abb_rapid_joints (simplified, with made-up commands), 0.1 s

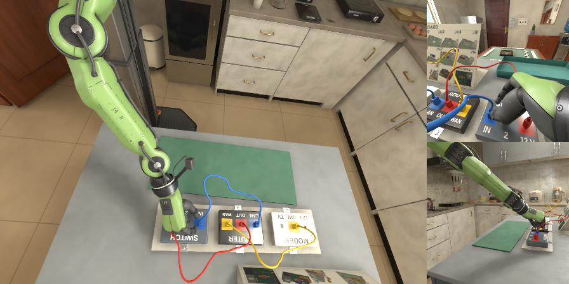R joints -25 56 53 -12 135, 277 -725 942, 54 -3 -84, -3 -100 2, 8, tips 15 30 124, 15 63 125, 6 44 74, -10 40 66. Torso joints 922. Base. Camera 258 -807 1538, 9 51 -86, 99 4 12
MoveAbsJ [-24.9,56.3,53.0,-12.1,135.2], v10, fine, tool0;
g_MoveTo 8.2;
Set_thumb [15.2,30.3,124.2];
Set_index [15.5,63.2,125.1];
Set_middle [6.5,43.7,73.8];
Set_ring [-9.7,40.1,66.1];
Set_torso [921.6];
Set_base [0.0,0.0,0.0];

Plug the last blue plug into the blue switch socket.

MoveAbsJ [-29.4,58.0,55.2,-11.8,139.2], v200, fine, tool0;
g_MoveTo 8.6;
Set_thumb [15.4,30.3,124.4];
Set_index [15.3,63.6,125.3];
Set_middle [6.4,43.6,73.9];
Set_ring [-9.7,40.3,65.4];
Set_base [-0.2,0.0,0.0];
